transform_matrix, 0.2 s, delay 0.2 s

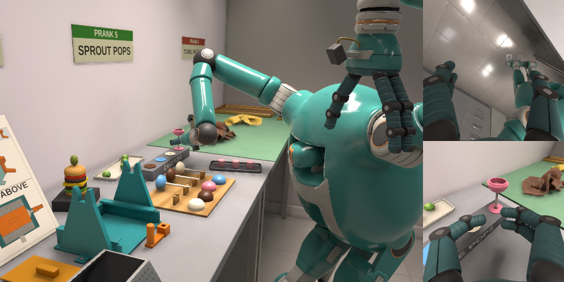R 403 -425 940, 7 -94 -34, -99 -10 9, 22, tips 0 -20 130, 12 19 131, -12 19 131. L 345 398 1166, 0 0 -100, 0 -100 0, 126, tips 0 75 145, 12 -74 147, -12 -74 147. Base. Camera 758 812 1283, -35 -90 -26, -94 35 3
right matrix: 0.116 -0.991 0.066 0.403 -0.331 -0.101 -0.938 -0.425 0.936 0.086 -0.340 0.940; gripper: 0.022; thumb: 0.000 -0.020 0.130; index: 0.012 0.019 0.131; middle: -0.012 0.019 0.131
left matrix: 1.000 0.000 0.000 0.345 0.000 -1.000 0.000 0.398 0.000 0.000 -1.000 1.166; gripper: 0.126; thumb: 0.000 0.075 0.145; index: 0.012 -0.074 0.147; middle: -0.012 -0.074 0.147
base: 0.000 0.000 0.000

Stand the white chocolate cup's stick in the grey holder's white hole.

right matrix: 0.277 -0.954 0.118 0.408 -0.541 -0.256 -0.801 -0.393 0.794 0.158 -0.587 0.946; thumb: 0.000 -0.021 0.130
